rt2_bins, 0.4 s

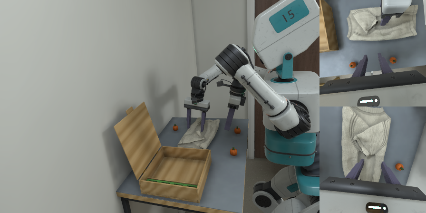R 489 -29 37, 14 -1 -99, 99 -6 14, 66. L 303 31 92, 26 2 -97, 6 -100 0, 41. Base. Camera 120 1075 609, 43 -83 -34, -90 -41 -14

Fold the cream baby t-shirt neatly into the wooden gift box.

0 128 127 121 130 128 130 123 128 128 128 128 128 128 174 128 128 128
